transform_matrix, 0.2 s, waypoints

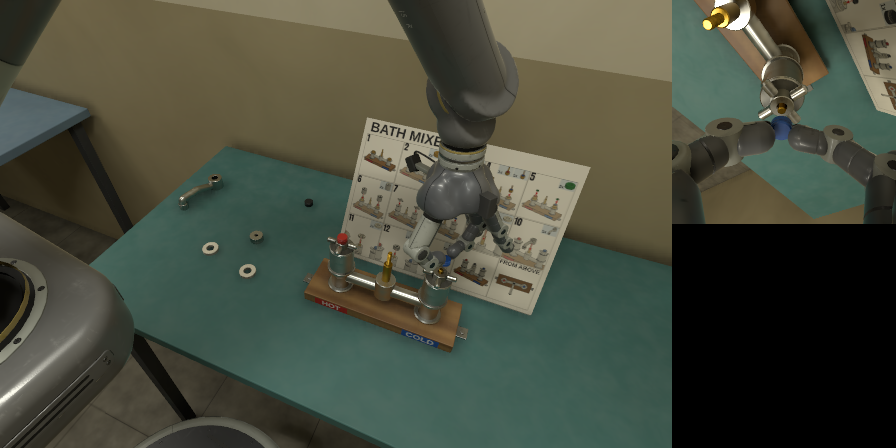R 516 -328 187, -7 -13 -99, 86 -51 0, 9, tips 0 -19 158, 30 99 175, 0 13 159, -30 106 172. Camera 72 -367 661, 62 34 -70, 49 -87 1
matrix: 0.508 0.858 -0.074 0.516 0.848 -0.514 -0.133 -0.328 -0.152 0.005 -0.988 0.187; gripper: 0.009; thumb: 0.000 -0.019 0.158; index: 0.030 0.099 0.175; middle: 0.000 0.013 0.159; ring: -0.030 0.106 0.172

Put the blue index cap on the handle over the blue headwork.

matrix: 0.513 0.857 -0.049 0.516 0.846 -0.514 -0.145 -0.328 -0.149 0.033 -0.988 0.174; gripper: 0.000; thumb: 0.000 -0.011 0.154; index: 0.030 0.098 0.175; middle: 0.000 -0.001 0.151; ring: -0.030 0.108 0.169
